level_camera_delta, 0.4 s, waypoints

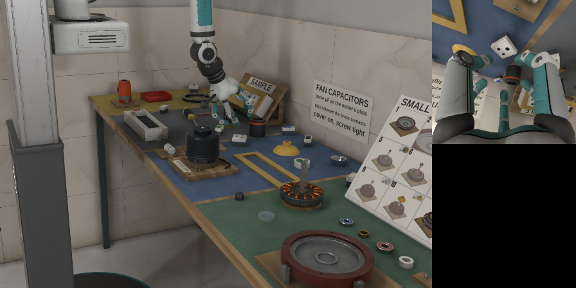R 83 441 1597, 47 86 21, 9 -29 95, 72, tips 0 -45 147, 42 -14 147, 26 36 147, -25 36 147, -41 -14 147. Base. Camera 544, 1 32 95, 100 -2 0

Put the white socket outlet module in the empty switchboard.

R509533495478502548501t500500500i500500500m500501500r500500500l500500500 B500500500
